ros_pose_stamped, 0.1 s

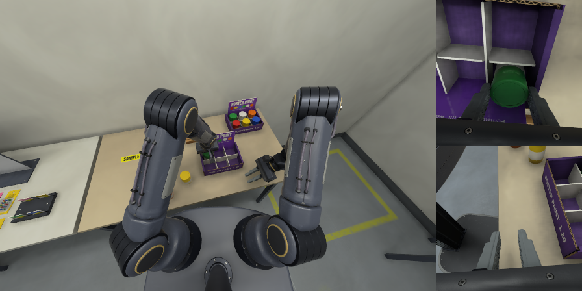R 324 -163 98, -16 73 -66, 98 22 0, 24. L 491 48 81, 25 5 -97, -20 98 0, 51. Base. Head -1 55. Camera 45 -3 788, 57 -1 -82, -2 -100 0
right_pose: {position: {x: 0.3238, y: -0.1626, z: 0.0980}, orientation: {x: -0.570, y: -0.712, z: -0.257, w: 0.321}}
right_gripper: {position: 0.0242}
left_pose: {position: {x: 0.4905, y: 0.0483, z: 0.0808}, orientation: {x: -0.098, y: 0.987, z: 0.011, w: 0.130}}
left_gripper: {position: 0.0514}
base: {forward: 0.0000, left: 0.0000, turn_left: 0.000}
head: {pan: -0.025, tilt: 0.962}

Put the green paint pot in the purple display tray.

right_pose: {position: {x: 0.3240, y: -0.1626, z: 0.0980}, orientation: {x: -0.570, y: -0.712, z: -0.257, w: 0.321}}
left_pose: {position: {x: 0.4905, y: 0.0478, z: 0.0802}, orientation: {x: -0.098, y: 0.987, z: 0.011, w: 0.130}}
left_gripper: {position: 0.0664}
base: {forward: 0.0003, left: -0.0001, turn_left: 0.000}
